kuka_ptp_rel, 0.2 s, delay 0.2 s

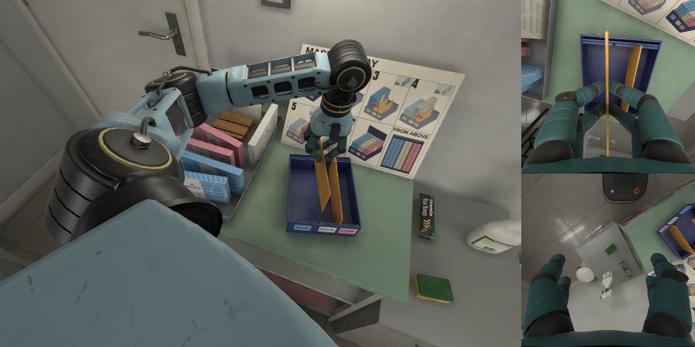R joints 133 41 -109 99 -58 96 144, 440 -165 406, 0 0 -100, 0 100 0, 112, tips 19 -66 131, 19 66 131, -19 66 131, -19 -66 131. L joints 48 55 -46 107 -110 103 1, 459 276 172, 0 1 -100, 77 -64 -1, 0, tips 19 5 129, 19 -7 130, -19 -7 130, -19 5 130. Torso joints 769. Base. Head 51 54. Camera 99 57 639, 36 45 -81, 78 -62 0

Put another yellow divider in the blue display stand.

L: PTP_REL {A1 -0.19, A2 0.21, A3 0.00, A4 0.31, A5 -0.11, A6 -0.38, A7 -0.11}
L: GRIP(0.2)
